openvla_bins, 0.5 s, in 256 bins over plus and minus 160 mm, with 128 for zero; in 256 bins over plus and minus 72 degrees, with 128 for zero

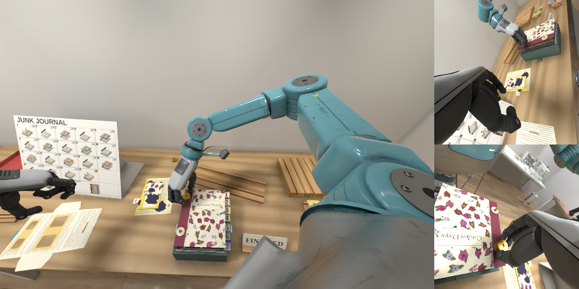R -99 162 491, 0 76 65, -63 51 -59, 17, tips 13 31 124, 24 63 125, 6 62 124. L -398 147 377, 0 76 64, -73 44 -53, 20, tips 17 -22 106, 17 -71 108, 6 -43 74. Base. Head -43 40. Camera 558, 0 -76 -65

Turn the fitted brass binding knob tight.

129 129 127 128 182 172 6 129 128 128 128 128 128 128 127 128 128 128 128 128 128 128 54 128 128 128 128 128 128 128 128 128 128 128 128 128 128
